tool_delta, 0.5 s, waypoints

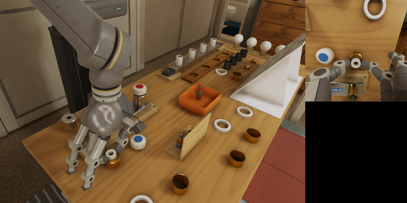R -90 426 347, -3 100 -4, -64 -5 -77, 30, tips 0 -29 175, 30 95 176, 0 25 178, -30 95 176. Base. Camera 468, 3 60 80, 100 -4 0

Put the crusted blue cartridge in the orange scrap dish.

R459500425495500501495t500503499i500528482m500495500r500528482 B500500500
